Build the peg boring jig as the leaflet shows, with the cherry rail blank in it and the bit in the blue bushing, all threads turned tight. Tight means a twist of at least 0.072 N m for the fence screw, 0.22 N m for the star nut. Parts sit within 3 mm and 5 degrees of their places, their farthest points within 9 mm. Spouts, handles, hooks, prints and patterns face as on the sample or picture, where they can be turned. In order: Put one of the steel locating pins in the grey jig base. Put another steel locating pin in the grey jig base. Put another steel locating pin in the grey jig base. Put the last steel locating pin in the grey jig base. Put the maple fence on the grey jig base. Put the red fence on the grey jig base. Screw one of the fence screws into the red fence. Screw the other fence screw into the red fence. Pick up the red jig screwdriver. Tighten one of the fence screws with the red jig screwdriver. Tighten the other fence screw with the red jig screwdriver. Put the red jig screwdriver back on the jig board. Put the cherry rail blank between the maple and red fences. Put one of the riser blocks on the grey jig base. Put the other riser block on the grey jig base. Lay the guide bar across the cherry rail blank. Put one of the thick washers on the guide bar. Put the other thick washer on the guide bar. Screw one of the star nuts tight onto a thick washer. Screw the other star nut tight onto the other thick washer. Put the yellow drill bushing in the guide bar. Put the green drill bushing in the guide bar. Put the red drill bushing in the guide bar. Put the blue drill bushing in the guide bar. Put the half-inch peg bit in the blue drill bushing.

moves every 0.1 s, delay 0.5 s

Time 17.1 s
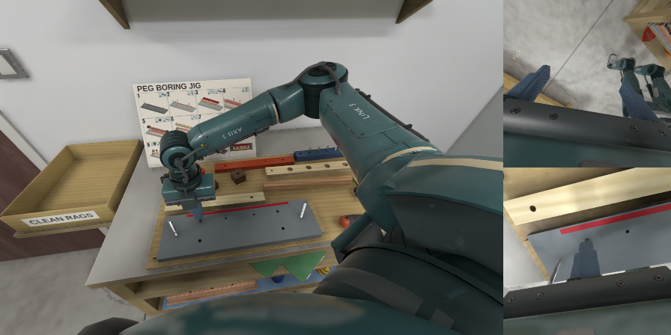C542 R466615329500600500599500516000e535539348 L363561206500600500581500559110e405522147 E464542

R513488511
R525484521500500501524
R536489530500500500500
R541496534
R542499535
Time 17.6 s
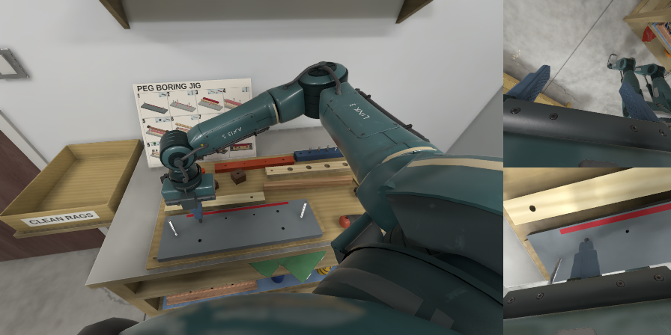C542 R466614329501600500599499516000e535539348 L363561206500600500581500559110e405522146 E464542

R542499534e542500493
R542499535e539500491
R542499535e538501489
R543500535e534503488
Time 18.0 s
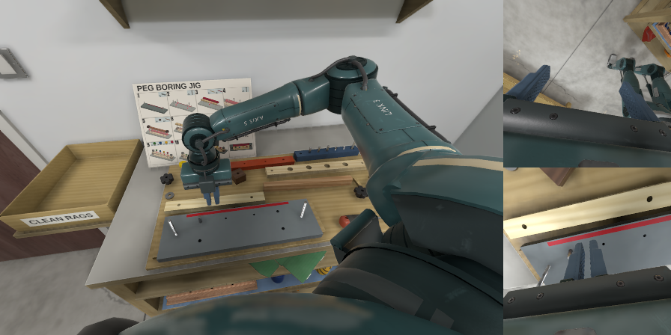C542 R477609338500600500599500516015e547537348 L363561206501600500581500559110e405522146 E464542

R543499535
R542499535
R542499535
R542500535
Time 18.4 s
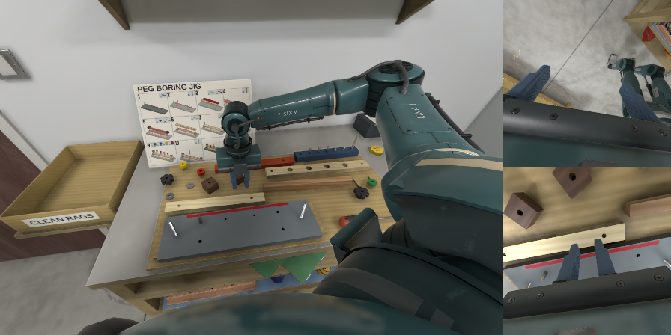C542 R495610353499600500599501516024e566538345 L363562206500600500581500559110e405522146 E464542

R542499535
R542499535500500499500
R542499535
R542500535e505498496
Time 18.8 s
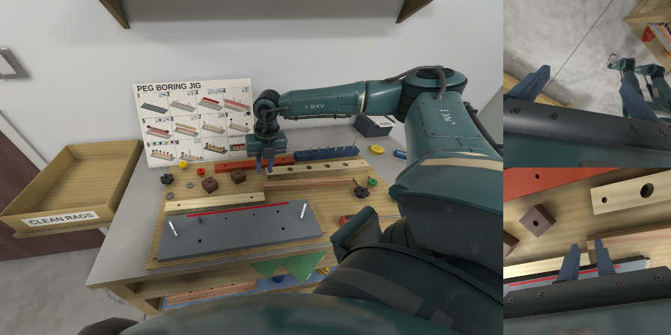C542 R513609368499600500599501516024e580540340 L363561206500600500581500559110e405522146 E464542

R542499535
R541498535
R540499533
R533501527
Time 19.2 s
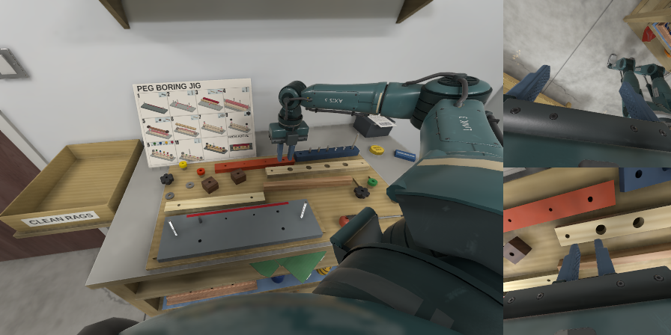C542 R531608383500600500599501516024e587541336 L363561206500600500581500559110e405522146 E464542

R524501520
R513501511
hold
hold
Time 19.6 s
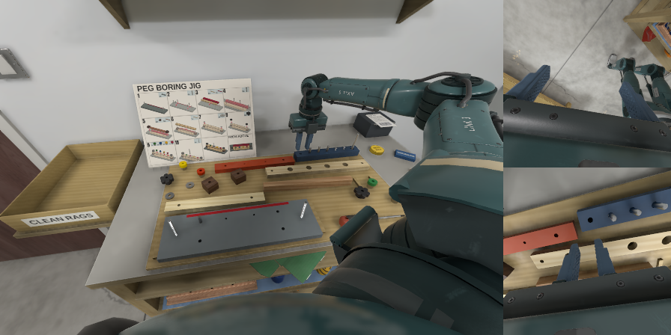C542 R549608398499600500599501516024e589541335 L363561206500600500581500559110e405522146 E464542

hold
R499508500
R499517500
R500520500
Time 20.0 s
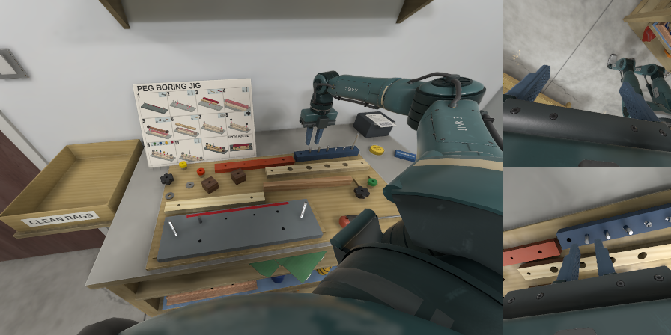C542 R557608405499600500599501516024e586542336 L363561206500600500581500559110e405522146 E464542

R500518499
R500511499
hold
hold
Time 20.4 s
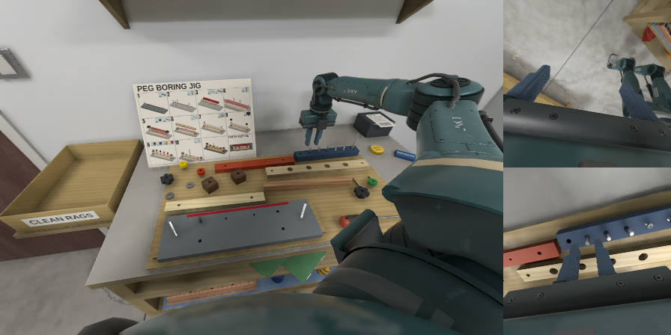C542 R557610405500600501599500516024e586542337 L363561206500600500581500559110e405522146 E464542

R500500500499500500476
hold
R500500500500500500500
hold
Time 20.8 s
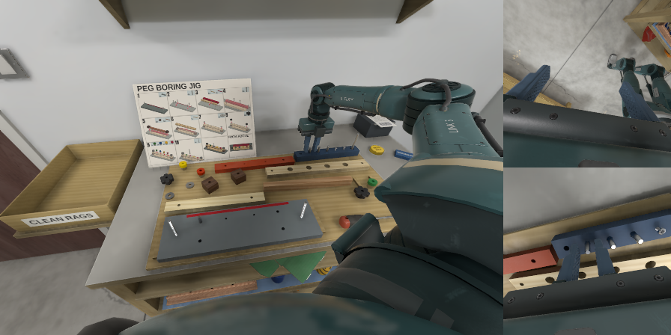C542 R557617405500600501599500516024e585544337 L363561206500600500581500559110e405522146 E464542

hold
hold
hold
hold
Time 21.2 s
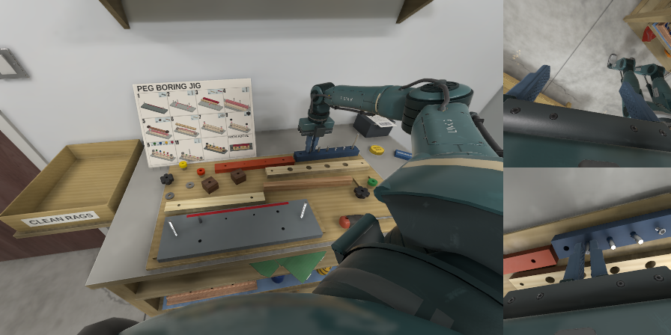C542 R557617405500600500599500516008e585544337 L363561206500600500581500559110e405522146 E464542

R500489500
R497479498
R487478488
R476484476
R467490468
R464496464e508495493
R463499462
